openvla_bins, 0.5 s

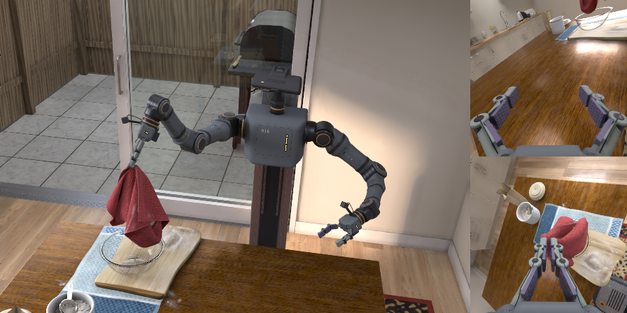R -370 21 1884, -42 91 1, -18 -9 98, 5. L 360 327 2034, -81 50 -32, -45 -15 88, 106. Camera 1376, 4 -89 -46

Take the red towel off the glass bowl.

122 182 149 138 129 127 1 128 128 128 128 128 128 255
